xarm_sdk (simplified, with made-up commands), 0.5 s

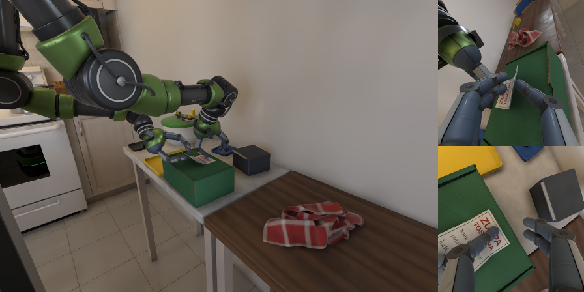R 547 89 120, 31 28 -91, 94 -23 25, 40, tips 0 -29 145, 12 28 147, -12 29 147. L 440 86 138, 72 -63 -31, -57 -28 -77, 10, tips 0 14 146, 12 -13 147, -12 -13 147. Base. Camera 250 -603 436, 39 85 -36, 91 -42 -2
right.set_servo_cartesian([547.0, 89.2, 120.0, 164.5, -19.5, 81.7])
right.set_gripper_position(273)
right.move_thumb(0.0, -29.0, 145.4)
right.move_index(11.5, 28.4, 146.8)
right.move_middle(-11.5, 28.5, 146.5)
left.set_servo_cartesian([440.0, 85.8, 137.7, -111.7, -33.9, -118.7])
left.set_gripper_position(68)
left.move_thumb(0.0, 13.9, 145.7)
left.move_index(11.5, -13.1, 146.6)
left.move_middle(-11.5, -13.4, 147.2)
base.move(0.0, 0.0, 0.0)

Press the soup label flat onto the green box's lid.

right.set_servo_cartesian([544.0, 88.5, 116.3, 164.2, -19.4, 81.8])
right.set_gripper_position(302)
right.move_thumb(0.0, -33.3, 146.7)
right.move_index(11.5, 28.3, 146.1)
right.move_middle(-11.5, 28.4, 146.5)
left.set_servo_cartesian([445.1, 140.2, 185.2, -111.7, -33.9, -118.7])
left.set_gripper_position(408)
left.move_thumb(0.0, 39.6, 145.8)
left.move_index(11.5, -38.4, 146.5)
left.move_middle(-11.5, -38.2, 147.2)
base.move(-0.1, -0.1, 0.0)
